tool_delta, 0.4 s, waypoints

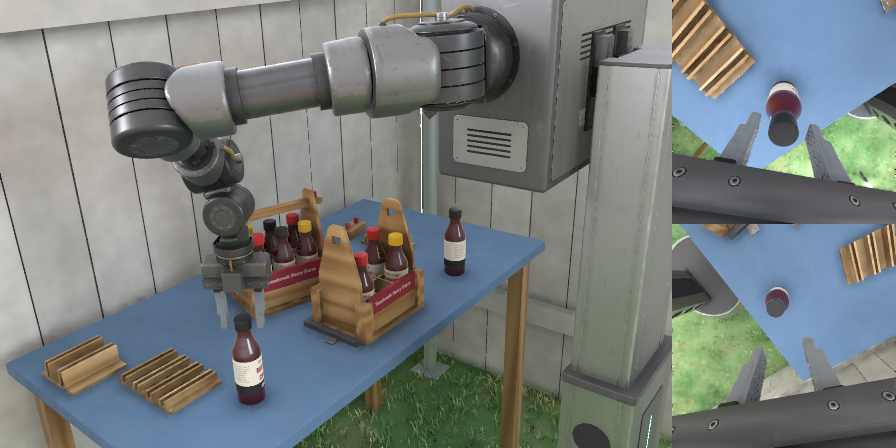R 277 459 1505, 1 100 0, -47 0 88, 42. L -196 576 1008, 0 100 0, 100 0 -5, 52. Base. Camera 741, -2 37 93, 100 5 0

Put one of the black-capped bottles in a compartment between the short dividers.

R499500501500500499500 L500500502499500500460 B500500500
